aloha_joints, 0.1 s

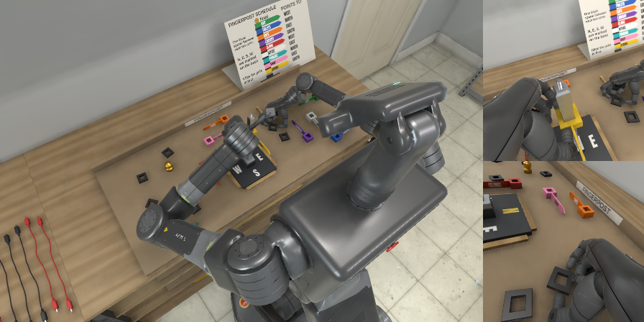R joints 39 38 -38 65 93 -69 -37, 489 -233 12, -32 30 -90, 69 72 0, 26, tips 16 19 106, 16 75 107, 6 43 74, -10 40 66, -22 39 59. L joints 53 23 -61 125 30 -89 88, 401 -41 207, 0 -46 -89, -100 0 0, 16, tips 17 -25 107, 17 -67 108, 6 -45 63, -10 -42 56, -22 -42 50. Torso joints 341. Base. Camera -76 328 1004, 43 -31 -85, -57 -82 1
[0.928, 0.394, -1.071, 2.179, 0.525, -1.552, 1.530, 0.17, 0.017, -0.025, 0.107, 0.017, -0.067, 0.108, 0.006, -0.045, 0.063, -0.010, -0.042, 0.056, -0.022, -0.042, 0.050, 0.677, 0.667, -0.668, 1.139, 1.619, -1.211, -0.640, 0.27, 0.016, 0.019, 0.106, 0.016, 0.075, 0.107, 0.006, 0.043, 0.074, -0.010, 0.040, 0.066, -0.022, 0.039, 0.059, 0.341, 0.000, 0.000, 0.000]

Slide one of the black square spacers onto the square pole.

[0.830, 0.432, -1.154, 2.129, 0.402, -1.411, 1.536, 0.01, 0.018, -0.037, 0.102, 0.019, -0.055, 0.102, 0.006, -0.044, 0.062, -0.010, -0.042, 0.056, -0.021, -0.041, 0.051, 0.677, 0.667, -0.668, 1.140, 1.619, -1.211, -0.640, 0.27, 0.016, 0.019, 0.106, 0.016, 0.075, 0.108, 0.006, 0.044, 0.074, -0.010, 0.040, 0.066, -0.021, 0.039, 0.059, 0.340, 0.000, 0.000, 0.000]
